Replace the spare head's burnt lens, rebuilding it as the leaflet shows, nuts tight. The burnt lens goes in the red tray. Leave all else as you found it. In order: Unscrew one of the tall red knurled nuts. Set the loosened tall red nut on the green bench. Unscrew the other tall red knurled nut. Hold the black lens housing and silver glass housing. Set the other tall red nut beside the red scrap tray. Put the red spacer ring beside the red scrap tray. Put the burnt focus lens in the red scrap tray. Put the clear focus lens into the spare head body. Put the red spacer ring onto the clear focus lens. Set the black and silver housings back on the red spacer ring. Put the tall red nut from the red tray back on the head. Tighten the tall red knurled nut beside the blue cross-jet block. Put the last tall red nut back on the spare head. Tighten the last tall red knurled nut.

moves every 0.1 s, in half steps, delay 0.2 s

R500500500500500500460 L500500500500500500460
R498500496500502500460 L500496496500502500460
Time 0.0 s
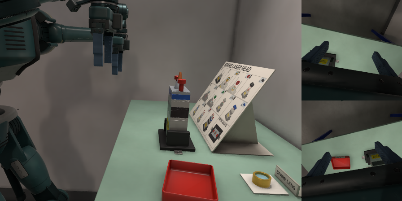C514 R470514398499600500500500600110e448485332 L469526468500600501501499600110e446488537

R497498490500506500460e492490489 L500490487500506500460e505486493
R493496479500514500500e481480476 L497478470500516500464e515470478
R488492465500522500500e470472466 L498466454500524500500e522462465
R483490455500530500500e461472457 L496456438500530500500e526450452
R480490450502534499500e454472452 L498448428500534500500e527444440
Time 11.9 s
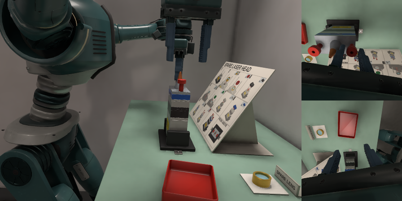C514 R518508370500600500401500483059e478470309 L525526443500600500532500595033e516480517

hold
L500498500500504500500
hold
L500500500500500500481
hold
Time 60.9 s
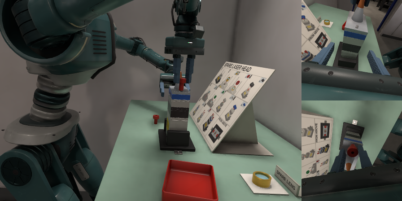C514 R525526420500600499411500454027e511466347 L524541452499535406400500501084e479500558

R505500502502492499500
R505500502502454499500e499502498
R505500502500412500500
R504500503499388498500
R505500502499382498500
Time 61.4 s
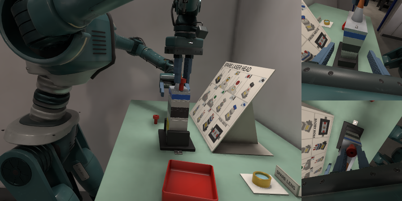C514 R524526420499600500423499437024e511466347 L524541452499535406400500501084e479500558

R505500502499382498500
R505500502500382500500
R504500503500382500500
R504500503499380498500
R504500503499380498500e504514500
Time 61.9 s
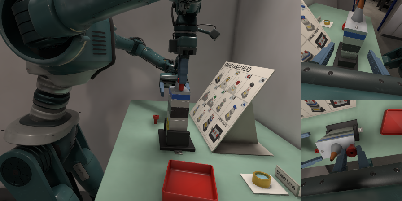C514 R524526420499600500515500401024e513471346 L524541452499535406400500501084e479500558

R504500503499382498500
R504500503499382498500
R504500503500382500500
R504500503500382500500
R504500503499382498500e503510501
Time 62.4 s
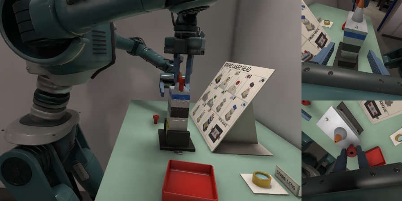C514 R525526420500600500593500464024e514476346 L524541452499535406400500501084e479500558

R502502504499382498500
R502502504500382500500
R502502504500380500500
R502502504500380500500
R502502504500382500500
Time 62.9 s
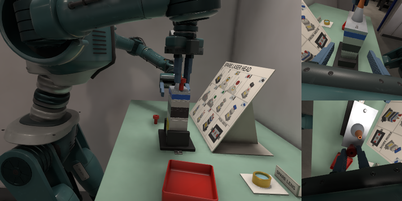C514 R525526420500600500578501563024e515479347 L524541452499535406400500501084e479500558

R502502504500382500500e502508504
R502502504500382500500
R502502504500382500500
R502502504499382498500
R502502504499382498500
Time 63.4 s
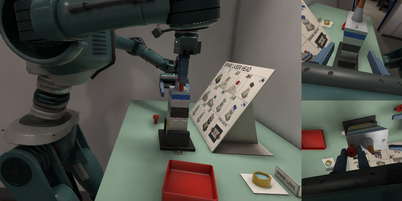C514 R525526420500600500485500599024e515482347 L524541452499535406400500501084e479500558

R502502504497382499500
R502502504497390499500
R502502504500428500500
R502502504500470500500
hold
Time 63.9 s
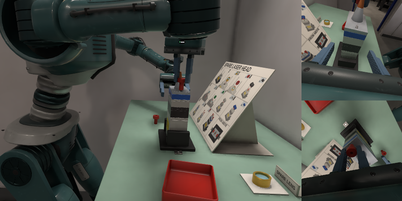C514 R525526420500600500409500541024e516485348 L524541452499535406400500501084e479500558

hold
R504502503502500499515 L501504490498500501492
R503502501502508499510 L502506478
R501502502502546499500e498492496 L501512459
R500500500500588500500 L498514442498500501500
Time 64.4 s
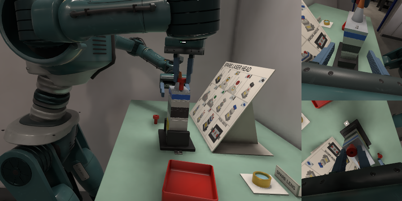C514 R525526420500600500407500536031e516486348 L525542451499534406400500501077e479500558

R500500500500612500500 L497518436
R500500500500616500500 L499520439
R500500500502616499500 L500522441
R500500500502616499500e496484493 L499520444
R500500500502616499500 L500514457
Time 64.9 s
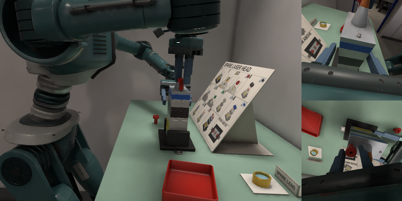C514 R525526420500600500464500593034e516484348 L524546436499533406400499501076e489504551

R500500500501616502500 L500510470
R500500500501616502500 L500506487
R500500500500618500500 L500502496500498500464
R500500500502618499500
R500498500502616499500 L500500500500500500500
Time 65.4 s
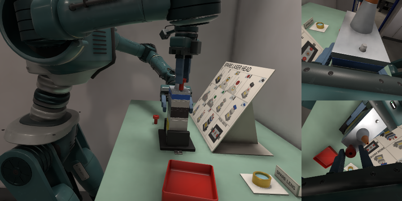C514 R525526420500600500563501578034e515481347 L524549428499533406400500501074e496507545

R502500499502616499500e495482496 L500500500
R500500500500616500500
R500500500501616502500
R500500500502618499500
R500500500502618499500
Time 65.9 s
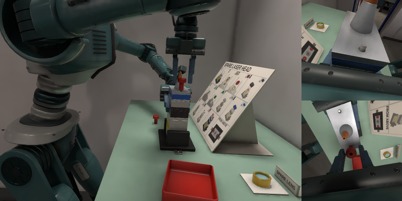C514 R525526420500600499599500486034e514477347 L524549428499533406400500500056e496507545

R500500500502618499500e495480498
R500500500501616502500
R500500500500616500500
R500500500500616500500
R500500500502608499500
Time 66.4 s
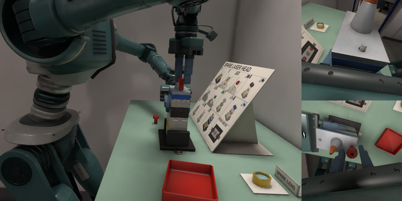C514 R525526420500600500536500407034e513473346 L524549428499533406400500501056e496507545

R500498500502570499500
R500498500500528500500
hold
hold
hold
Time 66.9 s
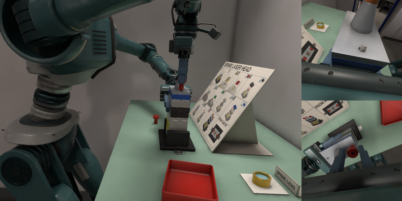C514 R525526420500600500475500403034e513470347 L524549428499533406400500501056e496507545

R500500500500500500481
hold
hold
hold
hold
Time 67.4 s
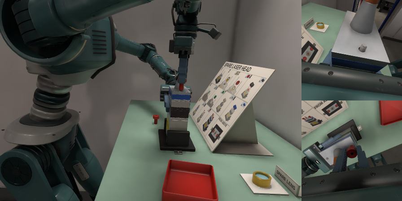C514 R525526420500600499475499403024e513470347 L524549428499534406400500501056e496507545

R499498503
R499496503502492499500
R499496503502454499500
R499496503500410500500e502508499
R499496503500386500500
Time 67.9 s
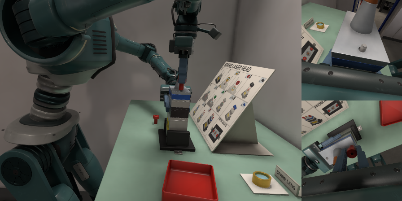C514 R525526420500600499480499402024e513470347 L524549428499533406400500501056e496507545

R499496503500384500500
R499496503500384500500
R500496500500382500500
R500496500498382501500
R500496500497384499500e503508501
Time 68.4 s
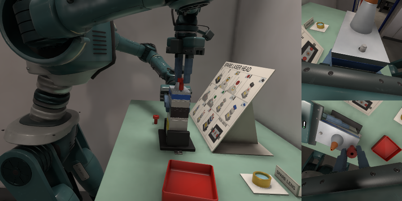C514 R525526420500600500571500430024e514474346 L524549428499533406400500501056e496507545

R502496499497384499500
R502496499499384498500
R502496499499382498500
R504496498499384498500
R504496500499384498500
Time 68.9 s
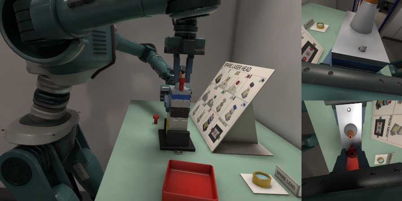C514 R524526420500600500596500526024e515478347 L524549428499534406400500501056e496507545

R504496500499384498500
R504496500499384498500e501504502
R505496502499384498500
R505498502499384498500
R505498502499384498500
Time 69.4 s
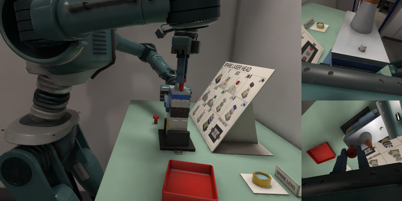C514 R524526420499600500526500597024e515482347 L524549428499534406400500501056e496507545

R505500502501382497500
R504500503501384497500
R504500503501382497500
R504500503500390500500e501504502
R501498502498430501500
